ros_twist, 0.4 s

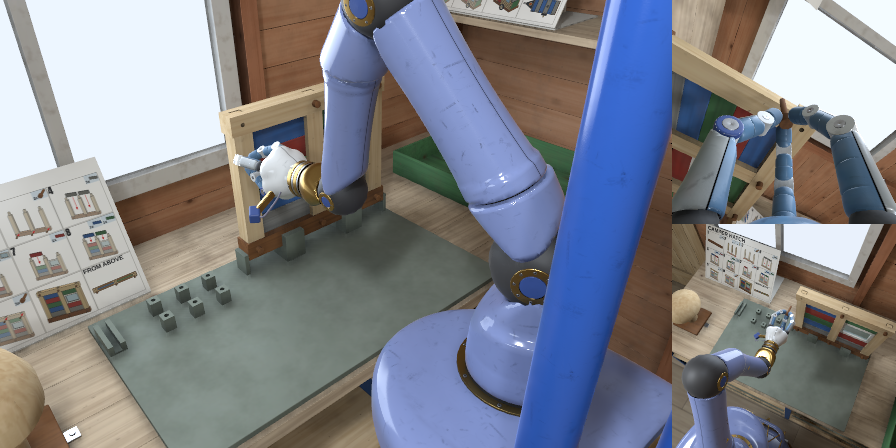R 617 50 1083, 99 6 -15, 15 -1 99, 9, tips 0 -11 146, 12 7 146, -11 6 146. Base. Camera -208 498 1519, 67 -52 -53, -63 -78 -3

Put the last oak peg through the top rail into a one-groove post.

twist: {linear: {x: 0.011, y: -0.066, z: 0.090}, angular: {x: -0.02, y: -0.36, z: -0.10}}
gripper: {position: 0.000}
thumb: {thumb_x: 0.000, thumb_y: -0.002, thumb_z: 0.002}
index: {index_x: 0.000, index_y: -0.003, index_z: 0.000}
middle: {middle_x: 0.003, middle_y: 0.002, middle_z: -0.002}
cmd_vel: {linear: {x: 0.000, y: 0.000}, angular: {z: 0.000}}
